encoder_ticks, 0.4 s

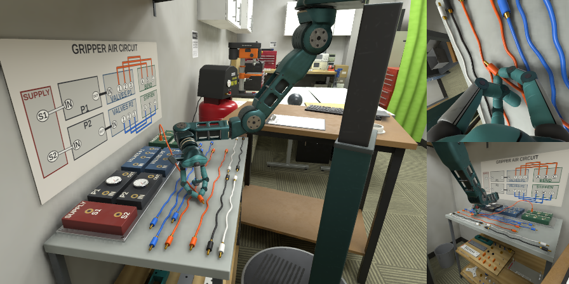R joints -39 29 59 72 -105 82, 279 392 886, -45 31 -84, 69 -47 -55, 16, tips 0 29 105, 9 5 150, -9 5 150. Torso joints 735. Base. Camera -162 966 1350, 52 -78 -36, -83 -56 0
1603,2373,2718,2866,853,2981,16,0,29,105,9,5,150,-9,5,150,735,0,0,2048

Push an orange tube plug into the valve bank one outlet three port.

1627,2361,2940,2782,797,3017,16,0,29,105,-8,-5,138,9,-5,138,735,0,0,2048
